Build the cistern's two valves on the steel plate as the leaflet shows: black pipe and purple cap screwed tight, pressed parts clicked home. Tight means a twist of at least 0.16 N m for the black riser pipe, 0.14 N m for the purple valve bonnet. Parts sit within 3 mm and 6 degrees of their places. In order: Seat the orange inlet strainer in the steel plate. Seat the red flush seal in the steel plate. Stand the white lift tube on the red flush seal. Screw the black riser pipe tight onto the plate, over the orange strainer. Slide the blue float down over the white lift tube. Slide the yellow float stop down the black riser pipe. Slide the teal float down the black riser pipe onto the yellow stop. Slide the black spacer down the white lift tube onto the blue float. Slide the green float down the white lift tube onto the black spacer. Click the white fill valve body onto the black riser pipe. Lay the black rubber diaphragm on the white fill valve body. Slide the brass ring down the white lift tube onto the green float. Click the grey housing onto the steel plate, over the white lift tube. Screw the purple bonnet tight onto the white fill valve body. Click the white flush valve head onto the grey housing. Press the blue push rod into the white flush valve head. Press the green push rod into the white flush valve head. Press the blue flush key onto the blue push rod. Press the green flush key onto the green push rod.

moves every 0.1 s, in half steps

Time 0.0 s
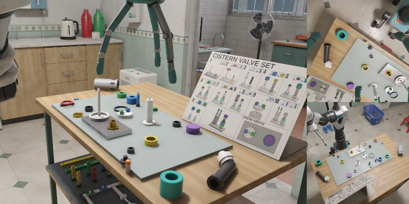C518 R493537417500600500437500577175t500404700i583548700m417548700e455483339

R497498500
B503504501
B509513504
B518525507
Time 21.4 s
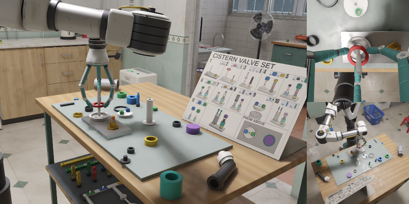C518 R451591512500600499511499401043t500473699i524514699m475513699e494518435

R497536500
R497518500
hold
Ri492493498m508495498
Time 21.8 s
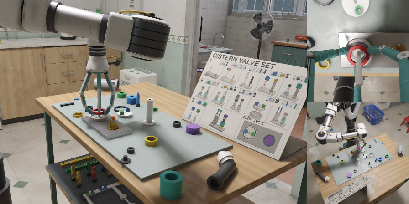C518 R451596512500600499511499401045t500471699i525515700m474514699e493520435

hold
hold
R497500500
R499500499
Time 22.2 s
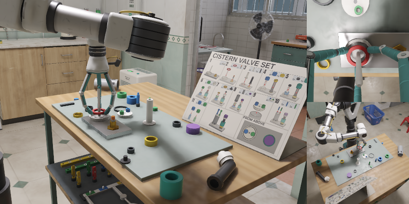C518 R451596512500600500511500401047t500470699i526515700m474514699e493520434

R499504499
R499506499
R497506500
hold
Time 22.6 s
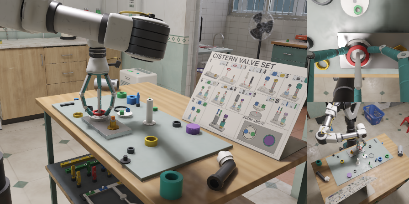C518 R451597511500600500511500401047t500470699i526515700m474514699e493521434

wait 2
R497498500t500506499i493494498m506496499
Rt500502499i498498499m502499499
Rt500499500i501500500m499500500
Rt500499500i501501500m499500500
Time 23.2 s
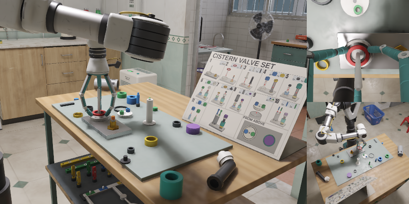C518 R451597511500600500511500401050t500469699i528515700m473515699e493521434

Rt500498500i501501500m498501500
Rt500498500i502501500m498501500
Rt500496500i504502500m496502500
Rm497502500
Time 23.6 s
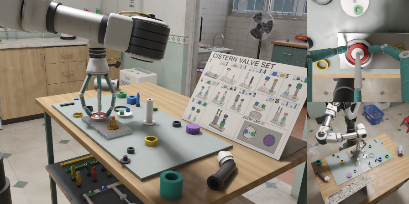C518 R451597511500600500511500401057t500465699i531517700m470517699e493521434

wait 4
Rt500498500i502501499m498501500
R497496500
R497494500t500498500i501501500m498501500
hold
R497492500
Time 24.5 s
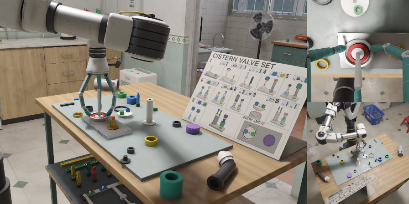C518 R451597511500600500511500401064t500462699i533519700m467519699e493521434

R497488500
R497472500
R497450500
R497416500e507458493
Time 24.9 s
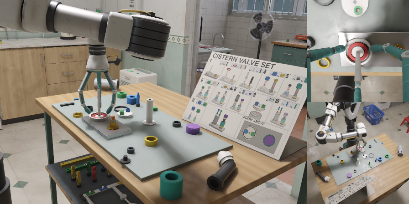C518 R451594511500600500511500401064t500462699i533519700m467519699e493519434

R497390500
R499378501
R500384500
R514404500
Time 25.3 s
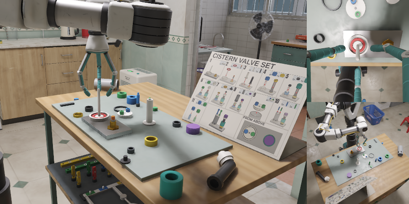C518 R451576511500600500511500401064t500462699i533519700m467519699e494511435

R537426501
R574454502
R609474505
R637492506
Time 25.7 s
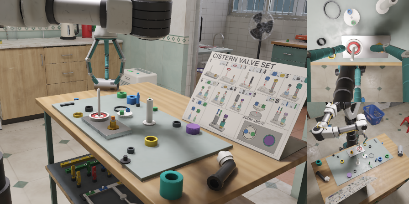C518 R461567512500600500511500401064t500462699i533519700m467519699e494507431

R650502505501500499500
R651514503
R643526503
R617540502e496508479
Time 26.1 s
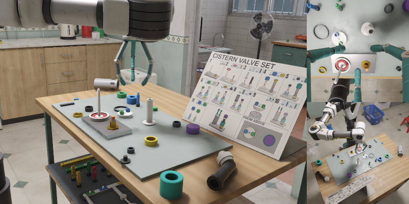C518 R486568513499600500511500401064t500462699i533519700m467519699e494508425

R586552501
R551548502
R524538502
R507522502
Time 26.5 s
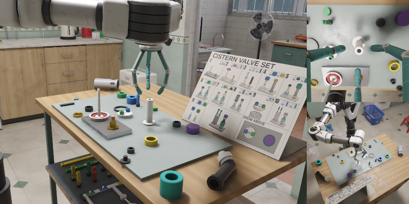C518 R497576513500600500511500401064t500462699i533519700m467519699e493509424

hold
hold
hold
hold
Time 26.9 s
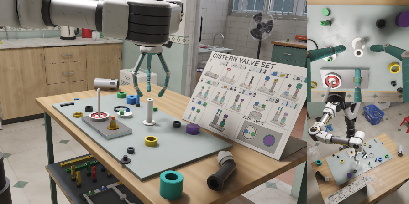C518 R498578513500600500511500401064t500462699i533519700m467519699e493510424

R497510500t500505500i496497500m504498500
R499522499500502500500
R497532497t500505500i495497500m504498500
R499532496t500505500i495498500m504498500
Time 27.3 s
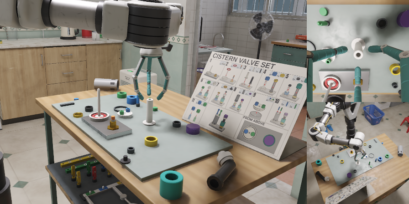C518 R498581513500600500510500401053t500467699i528516700m471517699e493511424

R497528497i495498500m504498500
R497522500t500504500i495497500m504498500
R497516500t500504500i495497500m504498500
R497512500t500504500i495497500m504497500
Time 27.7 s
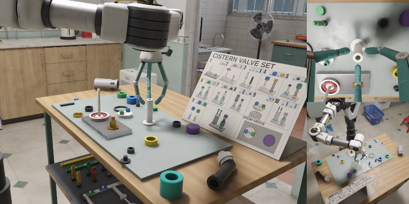C518 R498585513500600500510500401040t500473699i522513700m476514699e493513424

Rt500504500i495497500m504497500
R497502500t500504500i495497500m504498500
Rt500504500i495497500m504498500
Rt500504500i495497500m504498500
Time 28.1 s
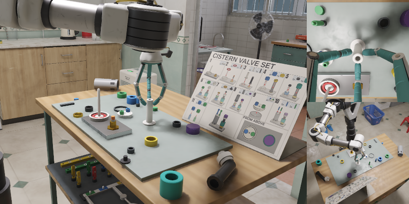C518 R498586512500600500510500401028t500479699i515509700m481511699e493513424

Rt500504500i495497500m504498500
Rt500504500i495497500m504498500
Rt500504500i495497500m504498500
Rt500499500i500500499m504497500
R496498501499498501500t500503499i494496497m505497498
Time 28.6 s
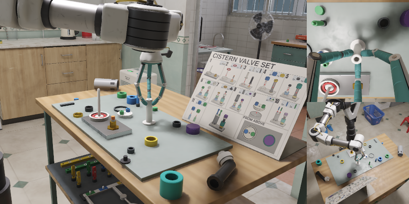C518 R498586513500600500510500401020t500482700i512507700m485509700e493513424

Rt500509497i487493495m510494496
Rt500511496i486492495m511494495
R497484500t500510497i488492496
R497462500
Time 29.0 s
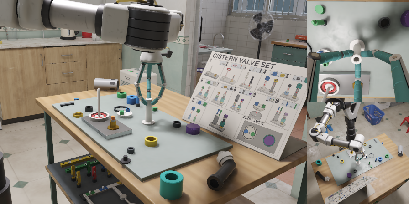C518 R498586513499600500511500401018t500483699i510507699m486508699e493513424

R486426500i489491495
R467390500
R439368500
R408366499e504452510
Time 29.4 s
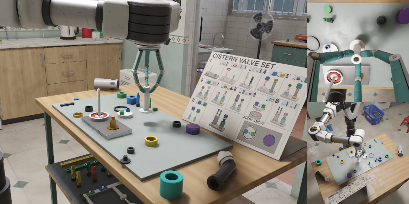C518 R494572513500600500511500401018t500483699i510506699m486508699e493508424

R380380498
R357398497t500511497i487490495m512492496
R350414495t500512496i485489493m513491495
R350428495t500514496i484488493m515490494
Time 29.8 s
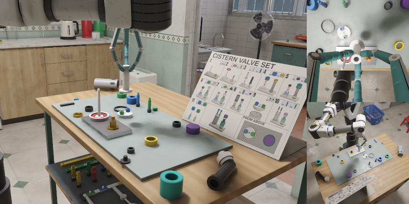C518 R474554512500600500511500401017t500483699i510506699m486508699e494502429

R364450496
R384474496
R415498497t500513496
R449516498t500509497i490491495m510494496
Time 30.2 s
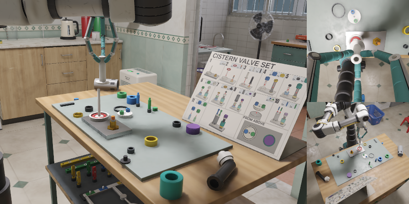C518 R454549512500600500511500401017t500483699i510506699m486508699e495499437

R475522499
hold
hold
hold
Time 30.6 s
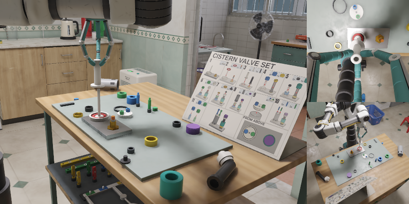C518 R451552511500600500511500401018t500482699i510506699m486508699e495500438

hold
hold
R499502499501500499500
R502504496504500499500
R502508496
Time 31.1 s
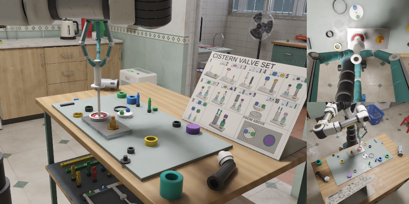C518 R452552511500600501511501401018t500482699i510506699m486508699e495501437

R502508496504500499500
R499508499
R497508500t500510497i490490495
R496508501
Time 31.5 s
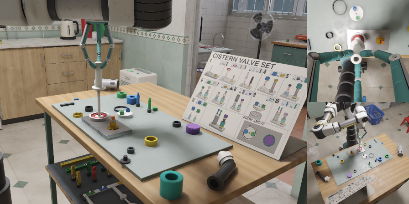C518 R452554511500600502511502401018t500482699i511506699m487508699e495501435

R497508500
hold
hold
hold
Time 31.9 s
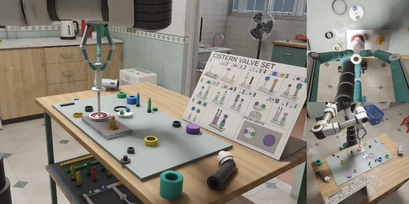C518 R452555511500600502511502401018t500482699i511506699m487508699e495502435

R496516501m509493497e499500487
R496538501e499512484
R497560500
R497574500
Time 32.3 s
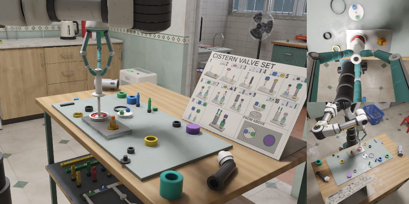C518 R452561511500600502511502401018t500482699i511506699m486508699e495503434

R497582500
R497582500
R494572500
R497558500
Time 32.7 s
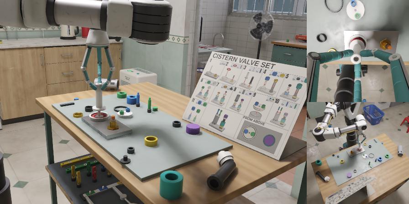C518 R452574511500600502511502401018t500482699i511506699m486508699e494510433

R497542500
R497530500
hold
hold
